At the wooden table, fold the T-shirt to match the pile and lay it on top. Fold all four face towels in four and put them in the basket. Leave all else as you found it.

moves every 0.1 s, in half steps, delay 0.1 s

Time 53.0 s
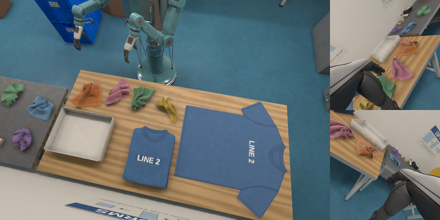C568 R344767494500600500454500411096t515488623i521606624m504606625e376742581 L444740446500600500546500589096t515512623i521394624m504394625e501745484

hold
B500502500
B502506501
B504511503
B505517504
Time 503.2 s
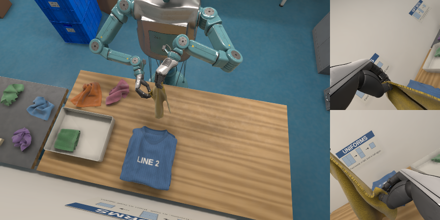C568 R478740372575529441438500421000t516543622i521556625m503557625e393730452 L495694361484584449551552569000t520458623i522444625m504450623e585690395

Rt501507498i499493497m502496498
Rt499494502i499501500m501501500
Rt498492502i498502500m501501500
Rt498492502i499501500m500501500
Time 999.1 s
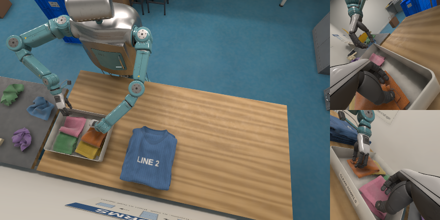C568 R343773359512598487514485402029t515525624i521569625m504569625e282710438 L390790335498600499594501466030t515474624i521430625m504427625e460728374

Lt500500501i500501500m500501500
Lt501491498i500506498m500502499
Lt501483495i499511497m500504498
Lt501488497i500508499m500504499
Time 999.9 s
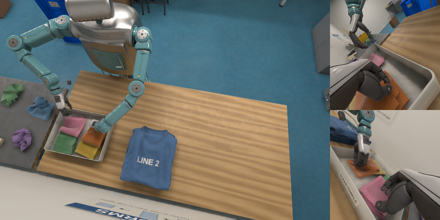C568 R343773359512598487514485402029t515525624i521569625m504569625e282710438 L390790335498600499594501466005t517459621i521442623m504435624e460728374

Lm500503500
Lt500492497i500507498m500504499
Lt501491497i500507497
Lt501490497i500508497m500504499
hold
Lm500504499
Lt501490496i499509497m500505499
hold
hold
Lt501489496i500510497
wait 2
Lm501505498
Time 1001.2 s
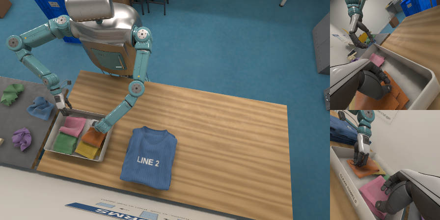C568 R343773359512598487514485402029t515525624i521569625m504569625e282710438 L390790335498600499594501466003t517459622i521442625m504439624e460728374

Li499510496
Lt501488495
L500496498
L500492498
L498484498500500502500
L498478498
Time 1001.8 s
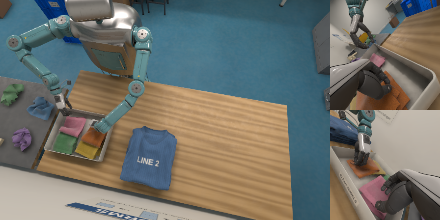C568 R343773359512598487514485402029t515525624i521569625m504569625e282710438 L389789335498600499594502466003t516459622i520442624m504439624e460728374

L496474499501500504500
L495474497
L495476497503498504500
L493476495503498505500
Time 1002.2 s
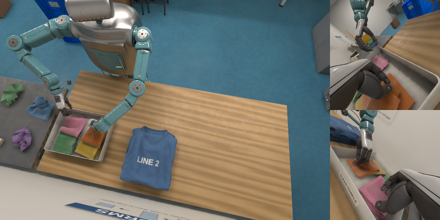C568 R343773359512598487514485402029t515525624i521569625m504569625e282710438 L389783334496600499594504466003t516459622i520442624m504439624e461726373

L493476495504500507500
L491476494502502510500
L491476494502500510500
L488478492504500507500
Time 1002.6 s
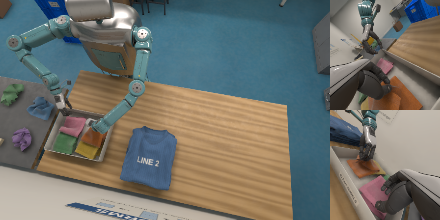C568 R343773359512598487514485402029t515525624i521569625m504569625e282710438 L387778333490599501594510466003t516458622i520442624m504439624e460725373

L488478492504500509500
L488480492504500511500
L490482490504500511500
L490484490504500511500t501488496
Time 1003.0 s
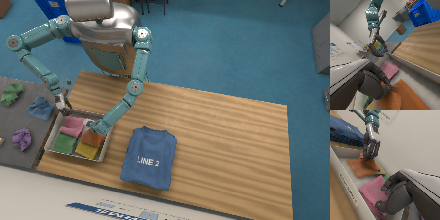C568 R343773359512598487514485402029t515525624i521569625m504569625e282710438 L384774331483598504593518467003t516458622i520442624m504439625e457723373

L491486494502500510500
L493490495501500506500
L497494495501500504500i500511496
Lm500506498
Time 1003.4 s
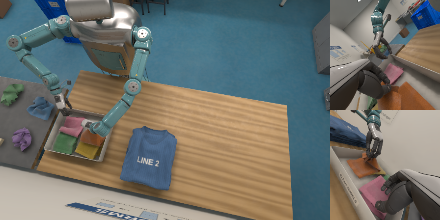C568 R343773359512598487514485402029t515525624i521569625m504569625e282710438 L382771330477597506591524467002t516458622i520441625m504439625e454722373

hold
Lt501488495
Li499512496
L500502502502498500500
L500502502506496499500
L500504502509494496500
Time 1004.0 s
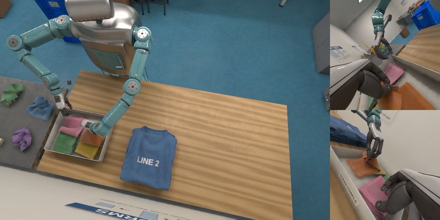C568 R343773359512598487514485402029t515525624i521569625m504569625e282710438 L382771330476597507591525468002t516458622i520442625m504439625e454722373

L499504504513490495500t501487495
L501506504517488495500
L501508504518488497500
L499506504518488497500
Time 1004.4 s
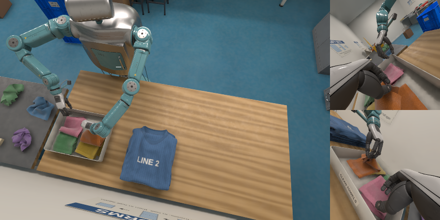C568 R343773359512598487514485402029t515525624i521569625m504569625e282710438 L382772331479597514594524476002t516458622i520442625m504439625e451722374

L501508506517486495500
L501506506517486495500m500506498
L503508504517488495500
L501506504515490495500
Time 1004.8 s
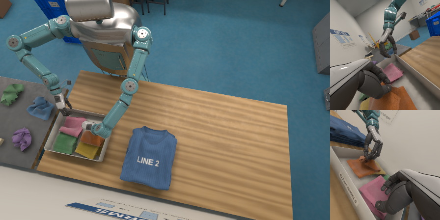C568 R343773359512598487514485402029t515525624i521569625m504569625e282710438 L383773332480595525597523489002t516458622i520442625m504439625e450722374

L499506504513490495500
L501506504511490496500
L500504502510492498500
L502502500506496499500
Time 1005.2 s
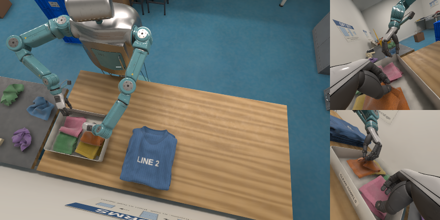C568 R343773359512598487514485402029t515525624i521569625m504569625e282710438 L383775334481592533598521498002t515458622i520442625m504439625e447722375

hold
L500500500
hold
hold
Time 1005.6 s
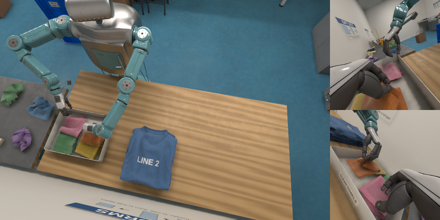C568 R343773359512598487514485402029t515525624i521569625m504569625e282710438 L383775334481592535598521501002t515458622i520442625m504439625e445721376

hold
L496502501500498502500
L492502502499498504500
L488506500497496507500
L485508499497494507500i500512495
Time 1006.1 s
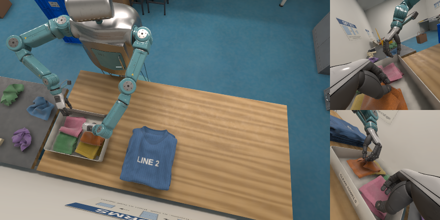C568 R343773359512598487514485402029t515525624i521569625m504569625e282710438 L381775334478591534597522501002t515458622i520442625m504439625e447722376

L488510500497494507500
L492510500495494507500
L496514501495496505500
L498516500495498503500
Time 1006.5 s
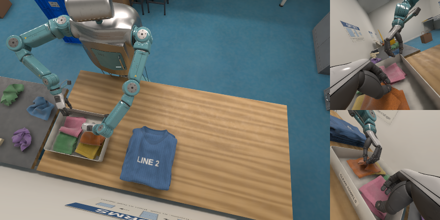C568 R343773359512598487514485402029t515525624i521569625m504569625e282710438 L379777334473591531596527505002t516458622i521442625m504439625e451727376

L498518502494500501500
L500518502494500501500e510506500
L502514500493502497500e504498497
L502510500493504493500
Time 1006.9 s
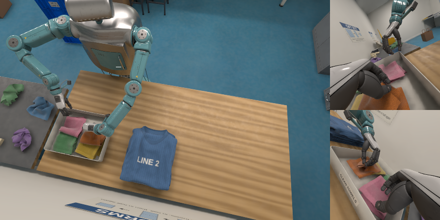C568 R343772359512598487514485402029t515525624i521569625m504569625e282710438 L379781334472592527596528504002t516458622i521442625m504439625e454729376

L504506501494506489500
L508504500493508487500
L512504500495510485500
L514504499495510485500
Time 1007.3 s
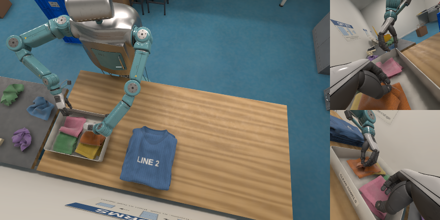C568 R343773359512598487514485402029t515525624i521569625m504569625e282710438 L381783334481595523598520498002t516458622i521442625m504440625e453728376

L512502500493508485500
L513504502493508485500
L513504502493508485500
L511504502493508487500
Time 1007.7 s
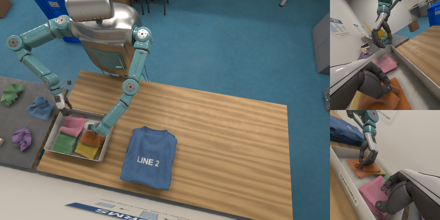C568 R343773359512598487514485402029t515525624i521569625m504569625e282710438 L384783334493598520599509491002t516458622i521442625m504440625e451725375

L508506500493508487500
L508508500495508485500
L509506502495508487500
L507504503494506489500
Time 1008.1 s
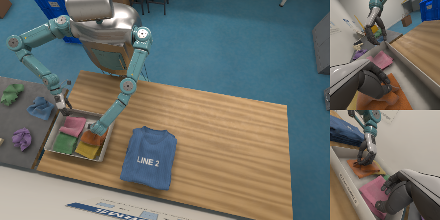C568 R343773359512598487514485402029t515525624i521569625m504569625e282710438 L386785334504599516599498485002t516459623i521442625m504440625e448723375

L506504501496504491500
L504502499497504495500
hold
L500502500500500498500
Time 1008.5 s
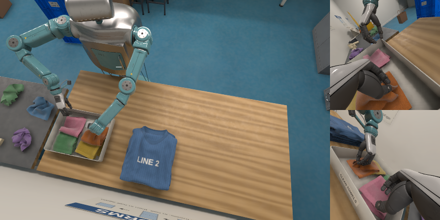C568 R343773359512598487514485402029t515525624i521569625m504569625e282710438 L387785334510599512598492481002t516459623i521443625m504440625e447722375

hold
hold
hold
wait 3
L498498502497502496500
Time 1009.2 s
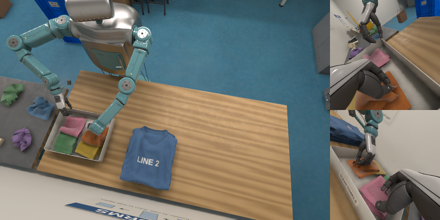C568 R343773359512598487514485402029t515525624i521569625m504569625e282710438 L387786334511599512598492482002t516459623i521443625m504440625e447722375

L496496503495502493500
L496492501491504487500
L496492501489506484500
L493492504488506482500
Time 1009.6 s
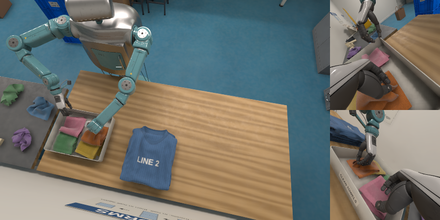C568 R343773359512598487514485402029t515525624i521569625m504569625e282710438 L387785334516598509597486480002t516459623i521443625m504440625e447721375

L495494503488504480500
L496494503488504480500
L496496503488506482500
L498500502488504482500
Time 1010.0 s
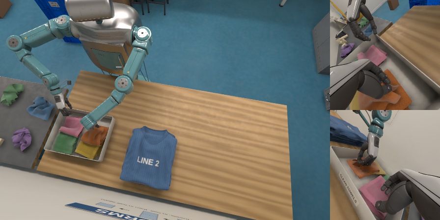C568 R343773359512598487514485402029t515525624i521569625m504569625e282710438 L387783334530595499593471479002t516459623i521443625m504440625e443718376

L498502502486500480500
L498502502486500480500
L500502500488500482500
L502502500488500482500
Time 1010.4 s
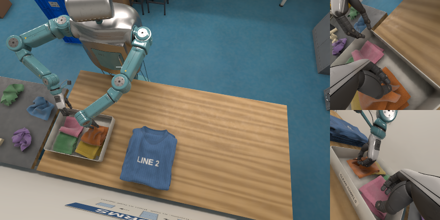C568 R343773359512598487514485402029t515525624i521569625m504569625e282710438 L387783334543590490588456481002t516459623i521443625m504441625e440716377

L504502501489500484500
L502502502492500489500
L502500500495500493500t501485494
hold
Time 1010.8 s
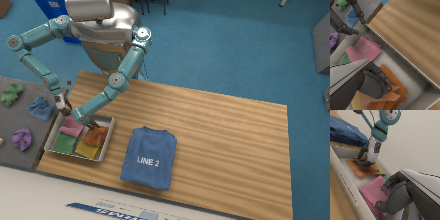C568 R343773359512598487514485402029t515525624i521569625m504569625e282710438 L388784334552584483582446485002t516459623i521443624m504441625e436716378

hold
hold
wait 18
L502502502
L507506503502500502500
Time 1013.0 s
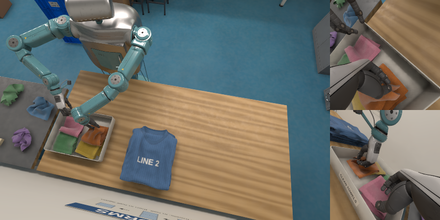C568 R343773359512598487514485402029t515525624i521569625m504569625e282710438 L388783334553583482582444485002t516459623i521443624m504441625e436716378

L509508504505500503500
L509508506505500505500
L511510506505500507500
L513512504506500509500
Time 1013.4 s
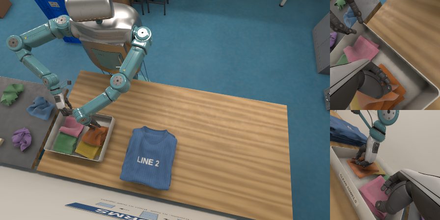C568 R343773359512598487514485402029t515525624i521569625m504569625e282710438 L389785335552584484583446484002t516459623i521443624m504441625e439716377

L513512502507502515500
L511510502508502519500
L511510502510502520500
L510510500511502522500
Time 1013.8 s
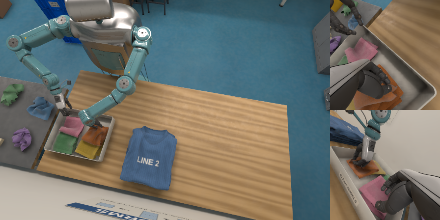C568 R343773359512598487514485402029t515525624i521569625m504569625e282710438 L391787336543590488588456481002t516459623i521443625m504441625e448719374

L508510500509502523500e539512492
L504506499507502523500
L502506500507502523500
L504506499507502523500
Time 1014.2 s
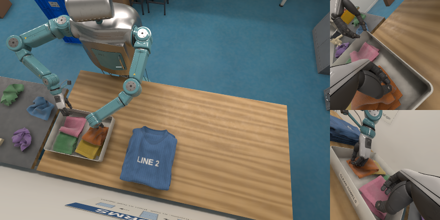C568 R343773359512598487514485402029t515525624i521569625m504569625e282710438 L392789336527596493593472477002t516459623i521443625m504441625e456722373

L504506499506502519500
L502506500505502517500
L502502500503500514500
L502502500502500510500
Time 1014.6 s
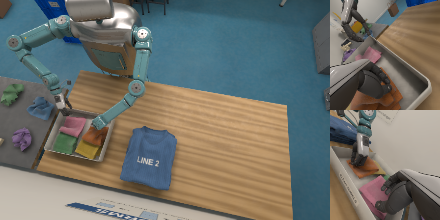C568 R343773359512598487514485402029t515525624i521569625m504569625e282710438 L392791336513599497596487475002t516458623i521442625m504440625e461726373

hold
hold
hold
hold
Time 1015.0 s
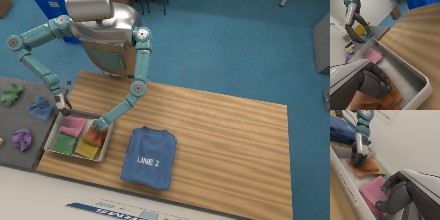C568 R343773359512598487514485402029t515525624i521569625m504569625e282710438 L392791336508600498596491475002t516458623i521442625m504440625e463727374

L500500500500500502500
L500500500501500504500
L502500500502500508500
L502502500502500508500
L502502500504500507500
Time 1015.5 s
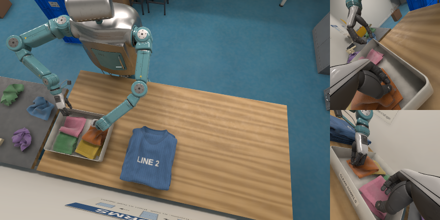C568 R343773359512598487514485402029t515525624i521569625m504569625e282710438 L392791336505600499597495475002t516458623i521442625m504440625e464728374

L502500500504500507500
L502500500502500508500
L502502500502502508500
hold
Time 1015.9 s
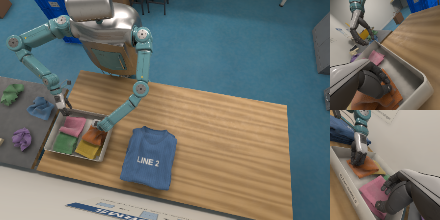C568 R343773359512598487514485402029t515525624i521569625m504569625e282710438 L393791336499600500597501474002t516458623i521442625m504440625e466729374

L500500500501500504500
hold
hold
hold
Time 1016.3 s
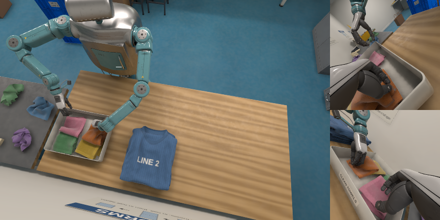C568 R343773359512598487514485402029t515525624i521569625m504569625e282710438 L393791336497600501597503474002t516458623i521442625m504440625e466730374

Lt501487495
Lt500492497i500509497m500504498
L498500502t499502500i500502499m500500499
L496502503t499509501i500497500m500498500
Lt499510502i500496500
L496502501t499511502i500494501m500496501
L496502501
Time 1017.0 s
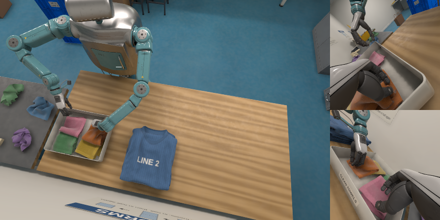C568 R343773359512598487514485402029t515525624i521569625m504569625e282710438 L392791336497600501597503474012t515466624i521439625m504439625e466730375

L496504501t500504500i500497500m500497500
hold
L498502500t500502500i500497500m500497500
L496502501
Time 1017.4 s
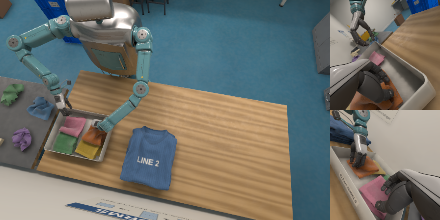C568 R343773359512598487514485402029t515525624i521569625m504569625e282710438 L391792337497600501596503474021t515472624i521436625m504436625e465731375

L496504501t500503500i500497500m500497500
L498504500
L498504500t500503500i500497500m500497500
L496504501
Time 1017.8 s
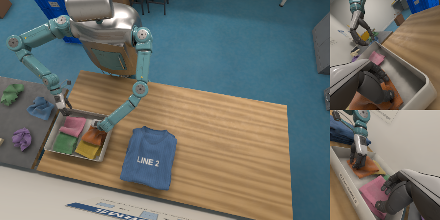C568 R343773359512598487514485402029t515525624i521569625m504569625e282710438 L391792337497600501597503474026t515474624i521432625m504433625e465731375

Lt500505500i500497500m500496500
L496502501t501504500
Lt501506500i500497500m501495500
L496502501
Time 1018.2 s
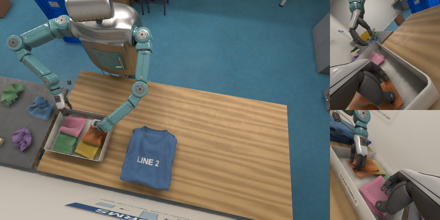C568 R343773359512598487514485402029t515525624i521569625m504569625e282710438 L390793337497600501597503474033t515478624i521429625m504429625e464731375

Lt500506500i500497500m501495500
L496502501t500505500i500497500m500495501
Lt500505500i500497500m500495501
L498502500t500505500i500497500m500494501
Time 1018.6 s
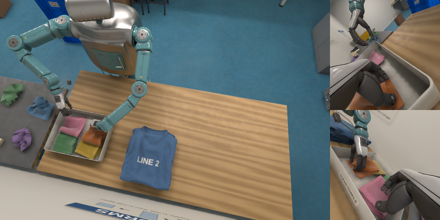C568 R343773359512598487514485402029t515525624i521569625m504569625e282710438 L389793337497600501596503474043t515483624i521426625m505424625e463731375

L498502500i500497500
L496502503t500503500i500498500m499496500
Lt500501500
L500502500t500498500i500501500
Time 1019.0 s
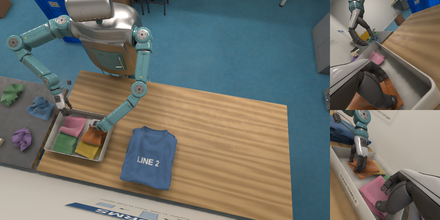C568 R343773359512598487514485402029t515525624i521569625m504569625e282710438 L389793337497600501596503474050t515487624i521423625m504420626e463731375

Lt500492500i500504500m500503500
L500502500t501485498i500509499m500506499
Lt501480497i500512498m500508499
Lt501487498i500508499m500507499
Lt500495500
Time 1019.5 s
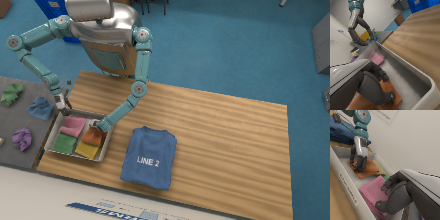C568 R343773359512598487514485402029t515525624i521569625m504569625e282710438 L389794337497600501597503474031t516474623i521431625m504424625e463731375

Lt499502501m500504500
Lt499503501
Lt499503501
hold
Lt500502501i500499501
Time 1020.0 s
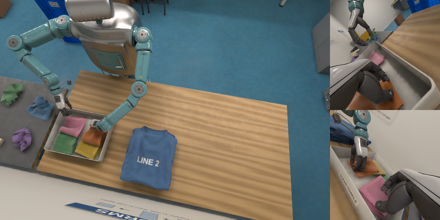C568 R343773359512598487514485402029t515525624i521569625m504569625e282710438 L389794337497600501596503474025t515472624i521434624m504430625e463731375

Lt500502501
L498502500504500499500
L496502499508502498500m500502500
L492502500508502498500
L492502502508500498500m500501501
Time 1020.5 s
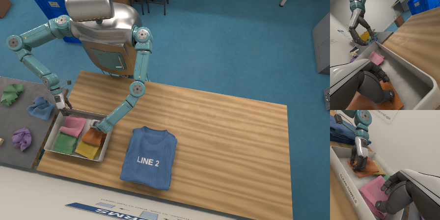C568 R343773359512598487514485402029t515525624i521569625m504569625e282710438 L388794337497600504596504473026t515474625i521433625m504431624e460731375

L492498502508500500500t500502500i500498500m500497501
L492498500508502500500m500498501
L490500502508502498500t500508500i500491500m500492501
L490500502508502498500t500502500i500497500m500498500
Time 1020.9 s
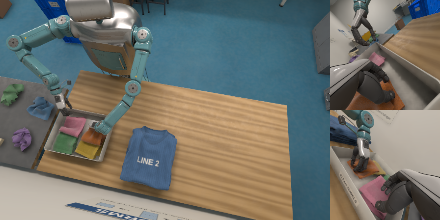C568 R343773359512598487514485402029t515525624i521569625m504569625e282710438 L387794338497599510596505473029t515476625i521432625m504431625e454730376

L494500501t500506500i500493500m500492500
L496500501502500500500t500501500i500499500m500496500
L498500500t500507500i500493500m501489500
L496500501t500502500i500499500m501495501
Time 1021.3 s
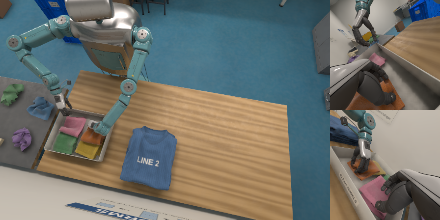C568 R343773359512598487514485402029t515525624i521569625m504569625e282710438 L386793338498599513596506473040t515480625i521425625m504425625e448728377

Lt500507500i500494500m501490500
L496500501t500502500i500498500m500495501
Lt500508500i500493500m500490500
L496502503t500503500i500498500m500495500
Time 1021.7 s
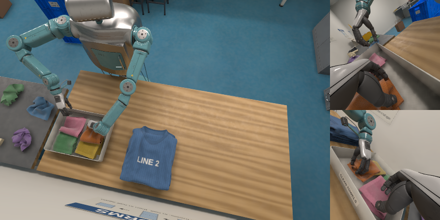C568 R343773359512598487514485402029t515525624i521569625m504569625e282710438 L385793338498599513596506473051t515485625i521421625m505417625e447728378

Lt500507500i500494500m500491500
L498502500t500503500i500498500m500496500
L498500500t500505500i500495500m499494500
L496500501t500505500
